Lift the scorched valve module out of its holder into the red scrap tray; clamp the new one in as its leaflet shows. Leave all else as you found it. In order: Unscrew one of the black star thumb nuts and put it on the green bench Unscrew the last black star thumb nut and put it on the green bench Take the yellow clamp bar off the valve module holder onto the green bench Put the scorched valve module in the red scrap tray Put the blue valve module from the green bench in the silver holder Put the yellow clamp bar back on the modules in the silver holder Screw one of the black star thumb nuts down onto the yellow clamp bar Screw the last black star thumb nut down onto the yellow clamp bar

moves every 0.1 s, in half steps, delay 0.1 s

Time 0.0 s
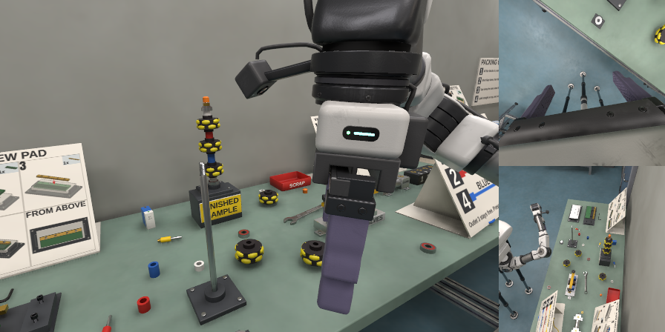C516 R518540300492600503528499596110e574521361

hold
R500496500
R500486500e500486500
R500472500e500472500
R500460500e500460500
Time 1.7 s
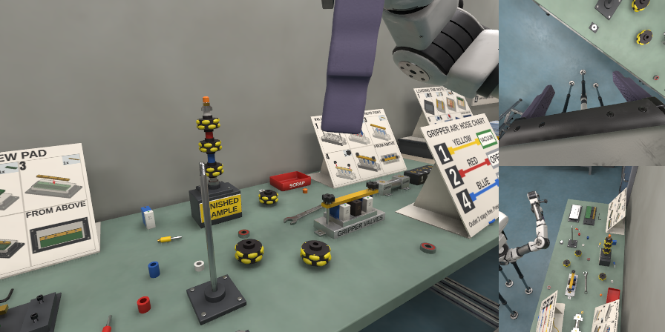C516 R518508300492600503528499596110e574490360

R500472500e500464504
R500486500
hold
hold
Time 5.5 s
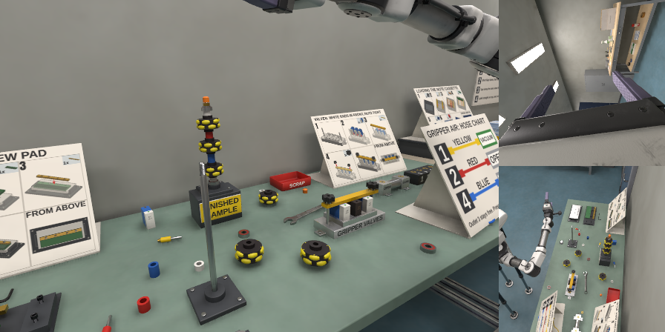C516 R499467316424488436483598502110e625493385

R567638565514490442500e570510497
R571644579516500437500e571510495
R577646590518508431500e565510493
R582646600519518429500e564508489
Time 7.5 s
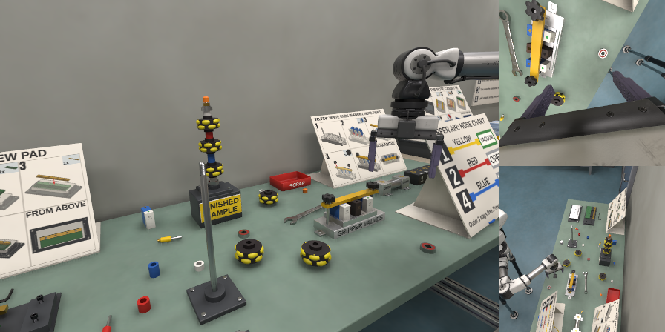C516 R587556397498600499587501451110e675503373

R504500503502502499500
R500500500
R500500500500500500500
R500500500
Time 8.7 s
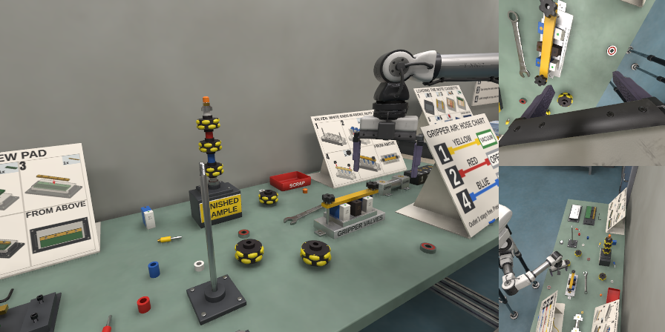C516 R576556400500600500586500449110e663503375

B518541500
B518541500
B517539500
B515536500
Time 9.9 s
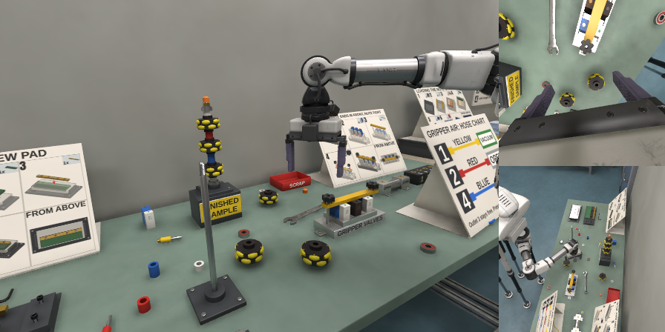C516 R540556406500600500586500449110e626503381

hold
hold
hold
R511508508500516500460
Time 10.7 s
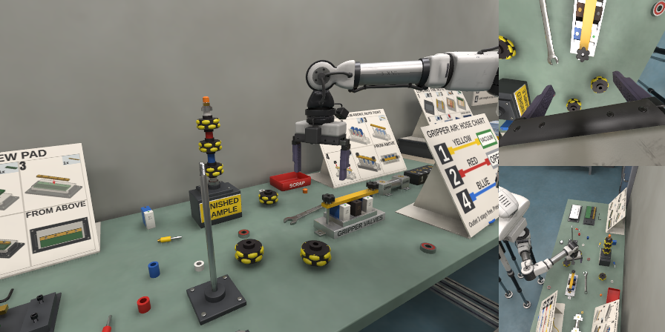C516 R544559409500600500573500431109e629503379

R527518524500540500460
R513510514500522500466
R505504506
R501500502500502500500
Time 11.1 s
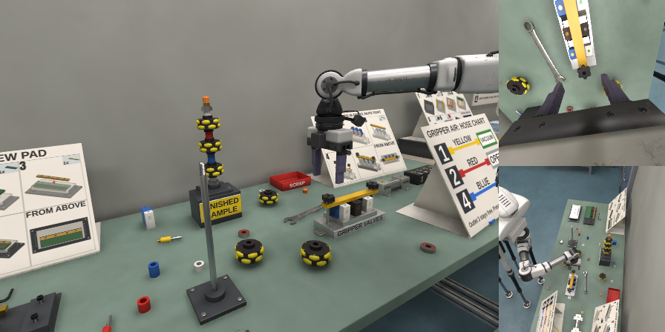C516 R550564415500600500548500412070e632503377

hold
hold
hold
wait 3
R501516497
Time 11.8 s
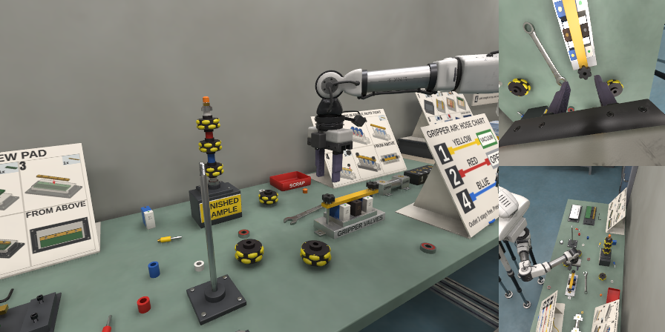C516 R550564415500600500547500412046e632503377

R502534495
R501552493
R501560493503502501500e508534503
R502554495
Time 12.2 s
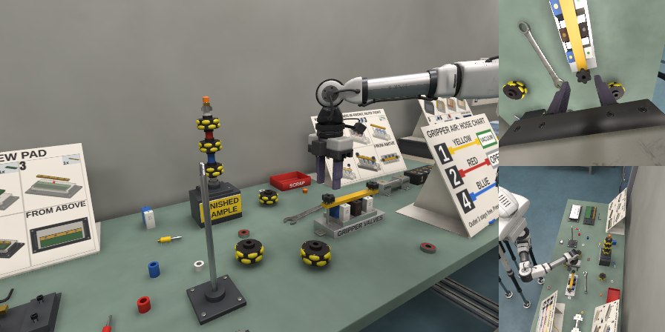C516 R551570414500600500547500412046e633506377

R501540497
R500522500
hold
hold
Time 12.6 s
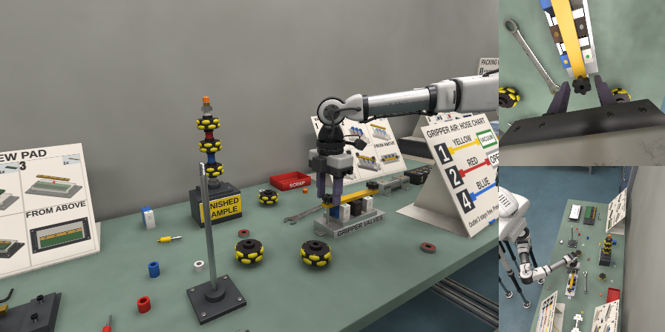C516 R551579413500600501546501411046e633511378

R500498500500500500460
R500500500500500500460
R500500500500500500460
R500500500500500500462
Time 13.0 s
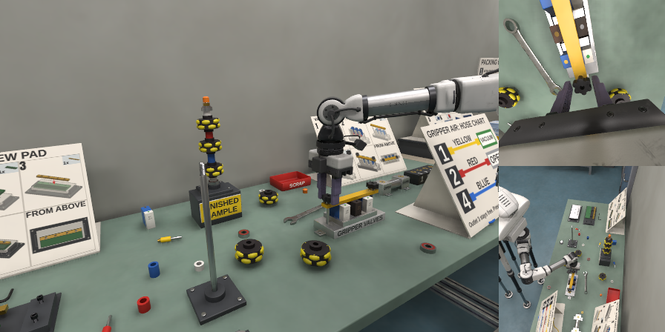C516 R551579414500600501546501411031e633511378

hold
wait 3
R500500500500452500500
R500500500500402500500
R500500500499382498500
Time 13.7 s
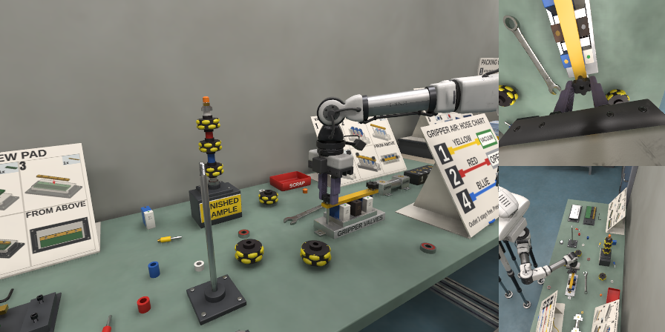C516 R551579413500600501557501418029e634511378

R500500500499382498500
R500500500499380498500
R500498500501380497500
R500500500501380497500e499514503
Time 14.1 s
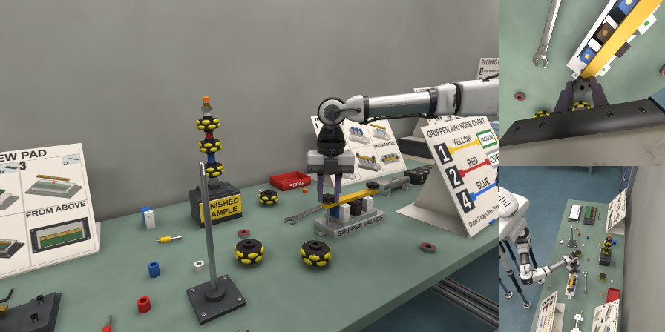C516 R551579413499600500599501490029e634514378

R500500500501380497500
R500500500501380497500
R500500500501380497500
R500500500503380496500
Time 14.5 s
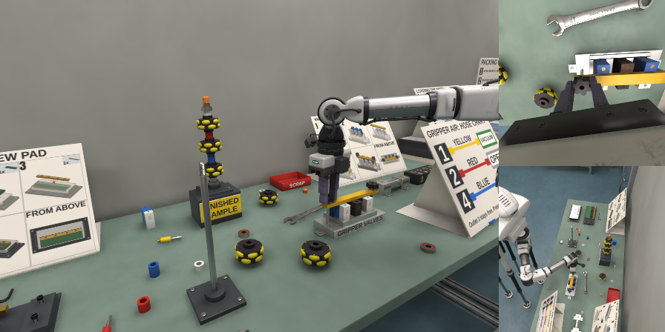C516 R551579413499600500564501577029e634517378

R501500502503380496500
R501498502504380498500
R501498502502380499500e500510500
R501498502504380498500
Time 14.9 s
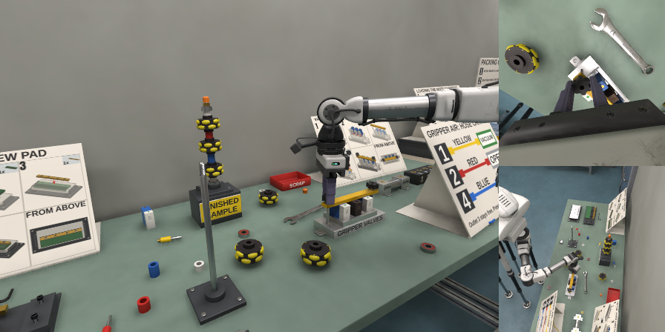C516 R551579413499600499493501600029e634518379

R501498502504380498500
R501498502502380499500
R501498502502380499500
R501498502503382501500
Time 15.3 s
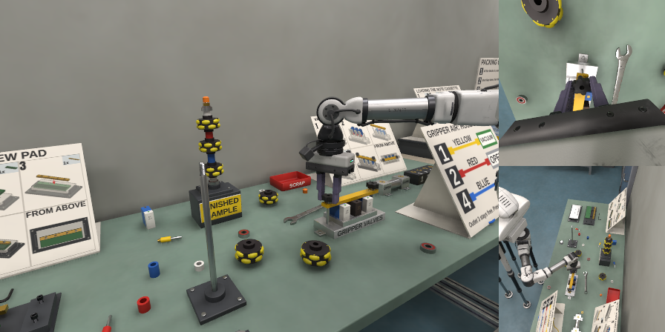C516 R551579413500600499419500558029e634520379

R501498502503382501500
R501498502503380501500
R499498503503380501500
R499498503503380501500
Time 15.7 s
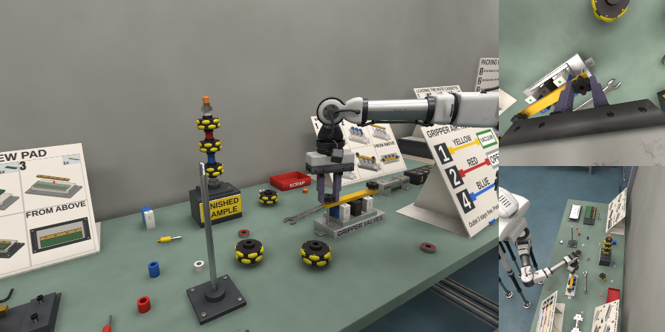C516 R551579413500600499403500476029e634521379

R499498503503388501515
R499498503503428501511
hold
R500500500500496500500
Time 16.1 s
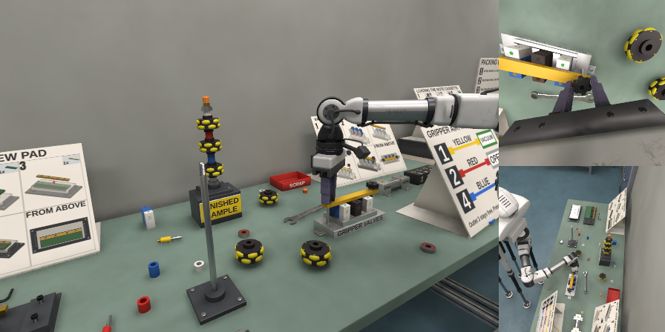C516 R551578414500600500446500416044e634521379

R499502498500508500500
R499502498500550500500
R500500500501594502500e500502500
R500498500501614502500
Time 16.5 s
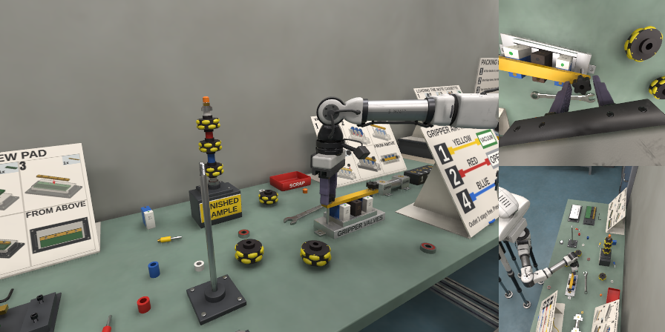C516 R551579414500600500435500424040e634521379

R500500500501618502500
R500502500498620501500
R500500500498620501500
R500500500500620500500
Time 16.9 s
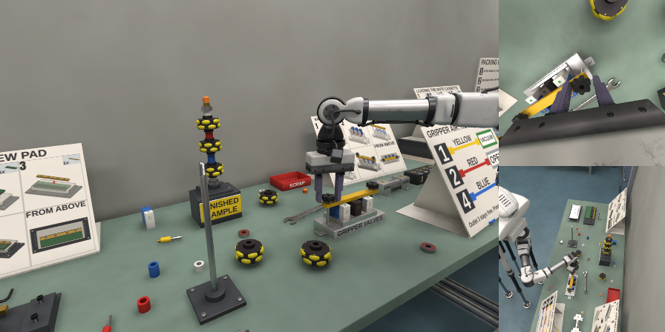C516 R551579414500600500400500499040e634520379

R500500500501620502500
R500500500501620502500e502502499
R502500499500620500500
R500500500500620500500
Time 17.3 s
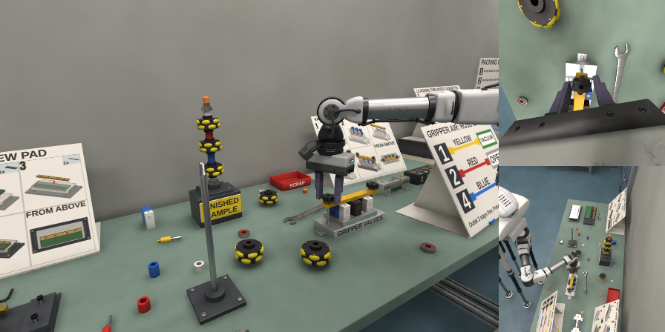C516 R551579414500600500436499577040e634519379

R500500500501620502500
R500500500501620502500
R500500500499620503500
R500500500499620503500
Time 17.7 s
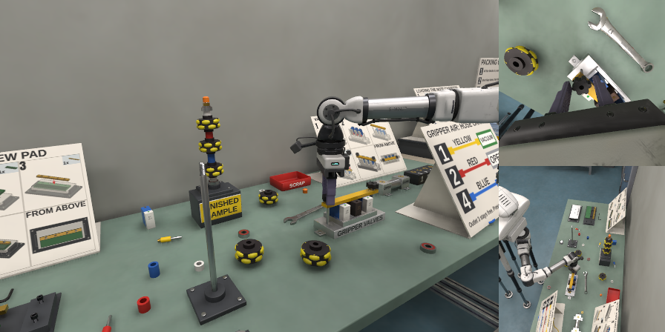C516 R551579414500600501518500598040e634518379

R500500500500620500500
R500500500500620500500
R500500500500620500500
R500500500500620500500e499492498
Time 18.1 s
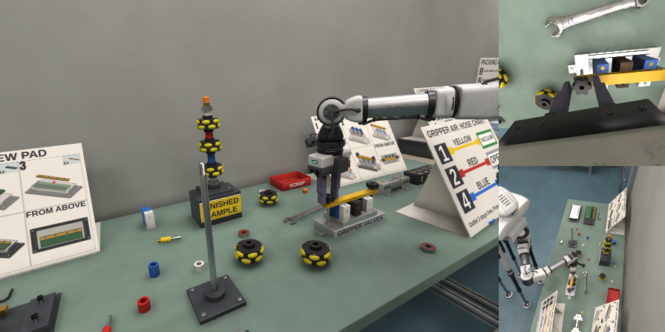C516 R551579414500600500587500549040e634515379

R500500500500618500500
R500500500501618502500
R500498500501620502500e501486497
R499500498501620502500
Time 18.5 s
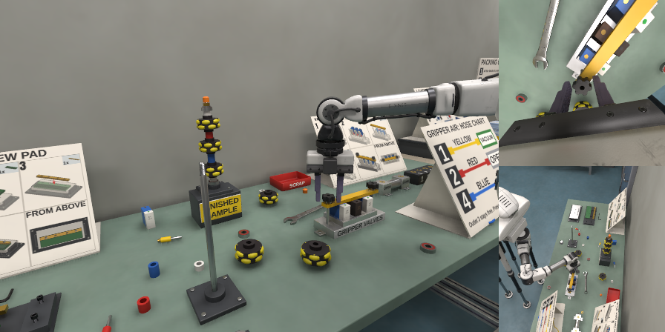C516 R551579414500600500594500465040e634513378

R500500500498612501460
R500500500498572501500
hold
R500500500500504500500
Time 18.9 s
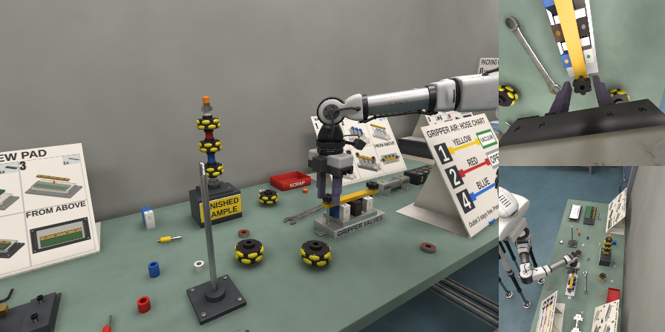C516 R551579414500600500546500411040e633510378

hold
hold
R500500500500492500500
R500500500500450500500e501512502
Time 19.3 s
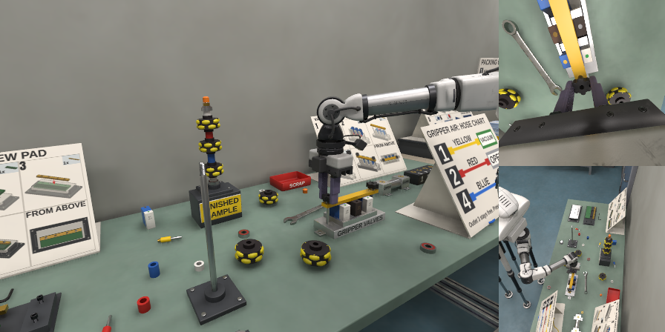C516 R551579413500600500544500410030e633510378

R500500500502404499500
R501500502502382499500
R501500502502378499500
R501500502502378499500
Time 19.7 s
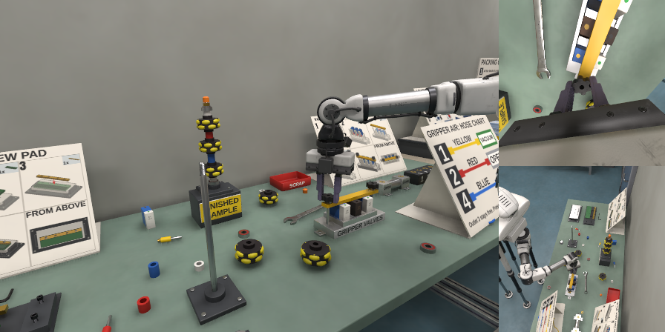C516 R551579413499600500595501469030e634513378

R501500502501378497500
R501500502501378497500
R501500502502378499500e499516503
R501500502502378499500
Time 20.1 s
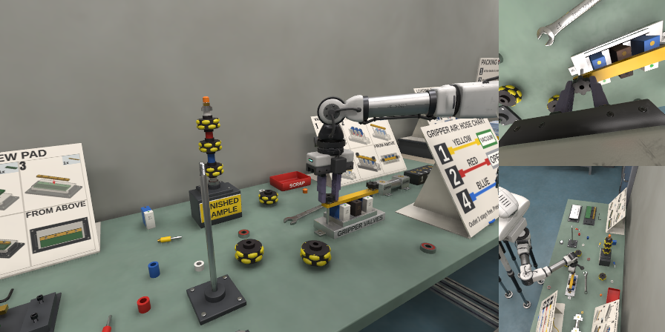C516 R551578413499600499590501544030e634515378

R501500502504378498500
R498500501504376498500
R498500501504376498500
R499500503502378499500
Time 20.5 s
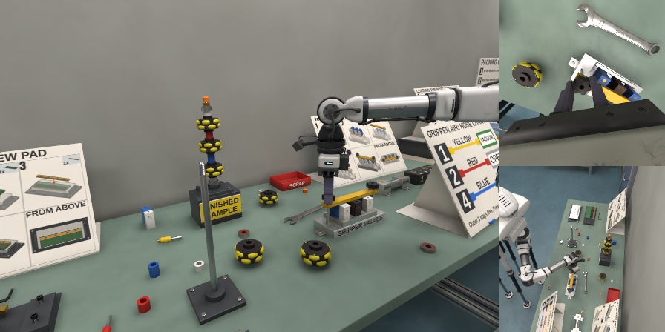C516 R551578413500600499521501598030e634517379

R501500502502378499500
R501500502503378501500
R500500500503378501500e500514500
R498500501503378501500
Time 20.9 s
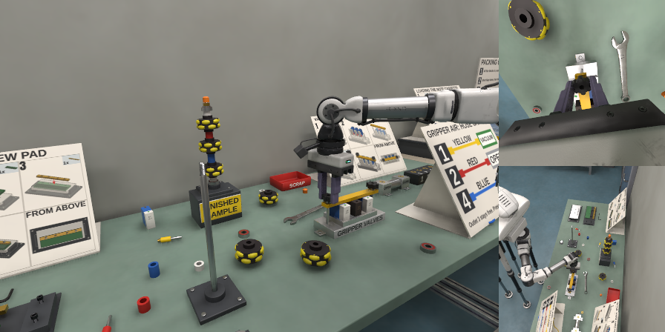C516 R551578413500600499438501578030e634518379

R498500501503376501500
R500500500502376499500
R500500500502378499500
R500500500500378500500
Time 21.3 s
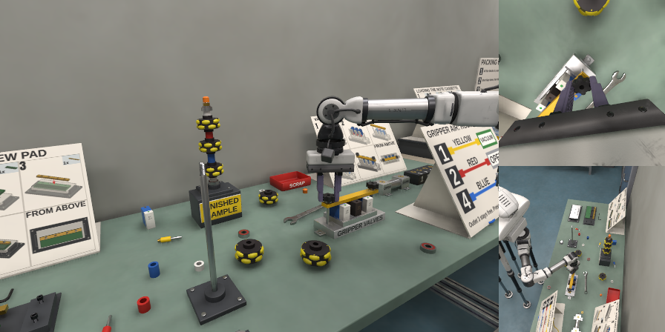C516 R551578413500600500401500489030e634520379

R500500500500386500514
R500500500500428500511
R500500500500472500500
hold
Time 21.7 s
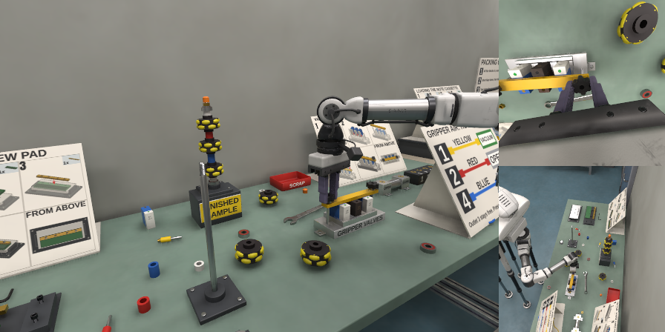C516 R551578413500600500421500439030e634521379

hold
hold
hold
hold
R500500500500548500500e502502499
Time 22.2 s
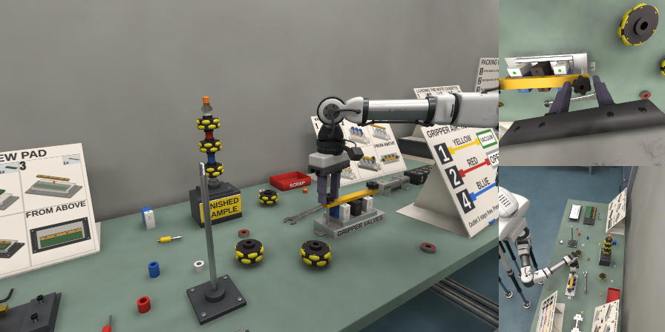C516 R551578413500600500421500439041e634521379

R500500500500598500500
R500500500500618500500
R500500500501620502500e498500501
R500500500501620502500
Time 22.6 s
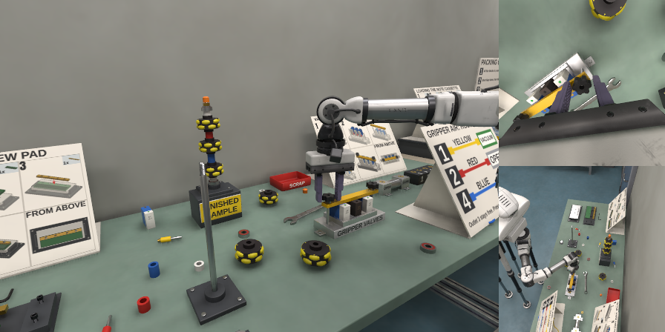C516 R551578414500600500400500500041e634520379

R500500500501620502500
R500502500500620500500
R500500500498620501500
R500500500501620502500
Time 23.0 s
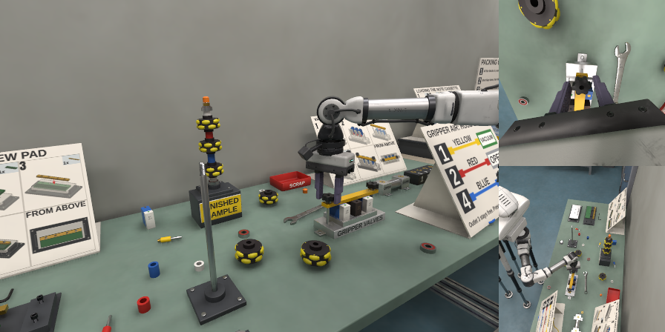C516 R551578413500600500437500577041e634519379

R500500500501620502500
R500500500500620500500
R501500502498620501500
R500500500501618502500
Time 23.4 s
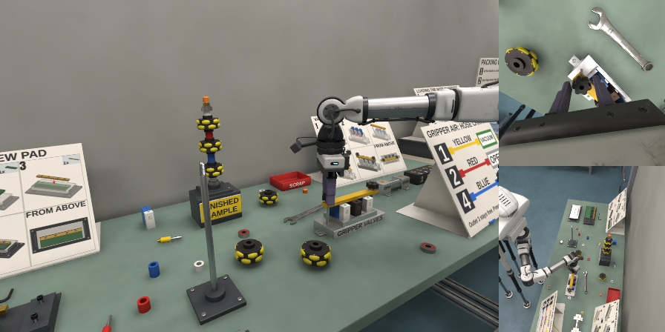C516 R551578414500600500519500598041e634517379

R500498500501618502500
R500498500500620500500
R500500500500620500500e499494498
R500502500501620502500
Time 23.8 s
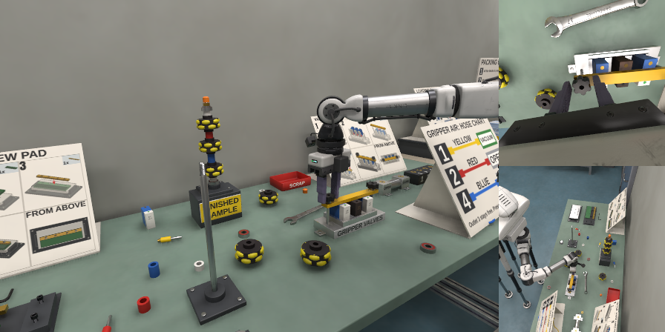C516 R551578414500600500587500549041e634515379

R500500500501620502500
R500498500498620501500
R500500500498620501500e498490501
R500500500500620500500
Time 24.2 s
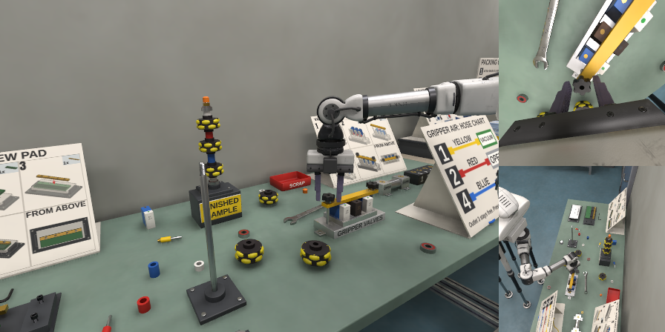C516 R551578414500600500593500464041e634513378

R500500500501620502500
R499500498501620502500e499490498
R500500500500612500460
R500500500500570500500
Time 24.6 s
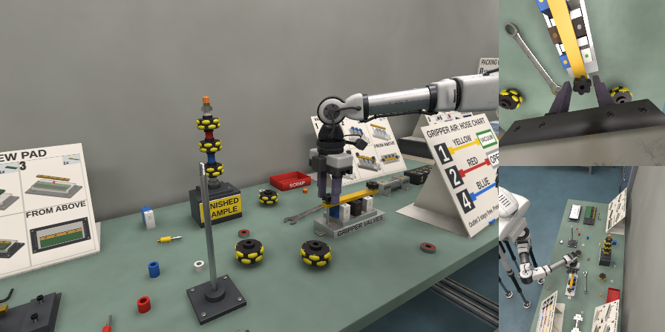C516 R551578413500600501532501405041e634510378

R500500500500526500500
hold
hold
hold
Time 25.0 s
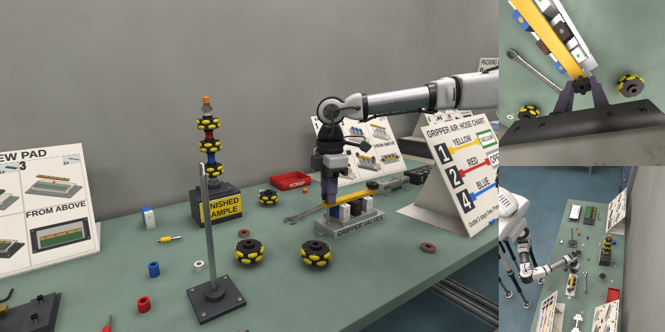C516 R551578413500600501512501401030e633509378

R500500500500492500500
R500500500500450500500
R500500500500406500500
R500500500499384498500
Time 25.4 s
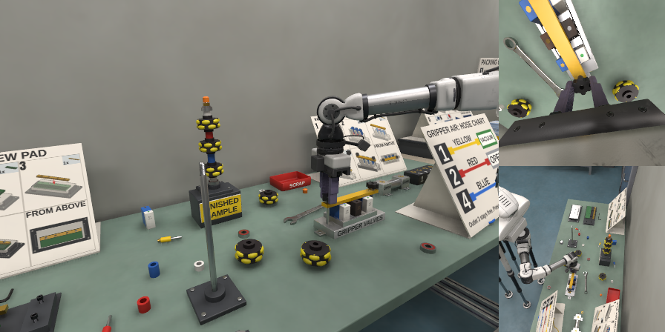C516 R551578413500600501535501406029e633510378

R500500500499378498500
R501500502499376498500
R501500502501378497500
R501500502501378497500e499516503
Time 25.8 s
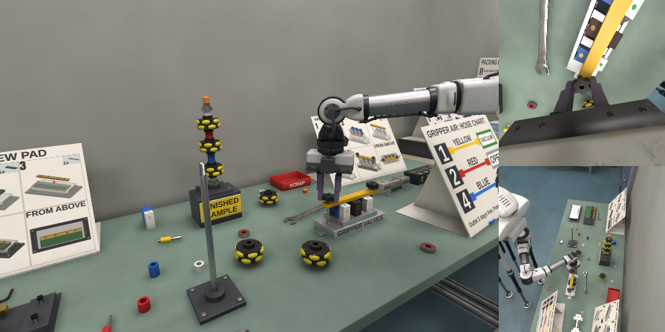C516 R551578413499600500598501479029e634513378

R501500502501378497500
R501500502501378497500
R501500502501378497500
R501500502503376496500
